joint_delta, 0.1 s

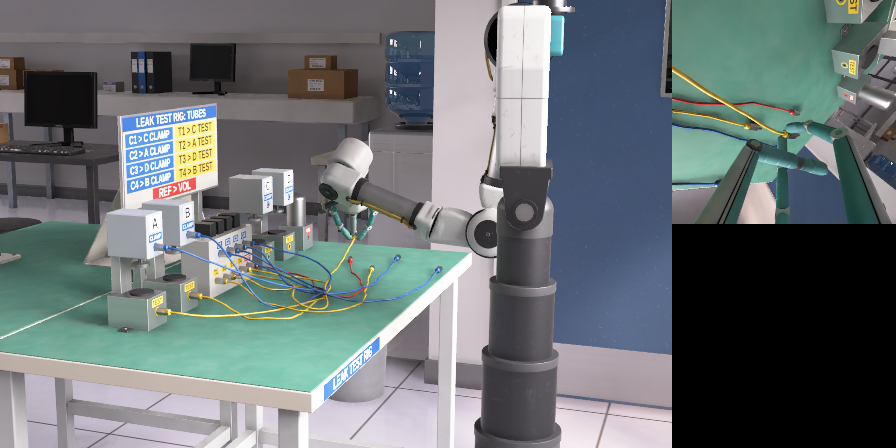R joints 2 -4 10 108 -44 -91 62, 409 -495 83, 10 -68 -73, 11 -72 68, 37, tips 0 53 154, 10 4 199, -11 3 199. Torso joints 467. Base. Camera -22 1854 562, 19 -96 -18, -98 -20 0

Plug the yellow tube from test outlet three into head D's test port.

R465543503533587562413485t500500500i494498498m507499498
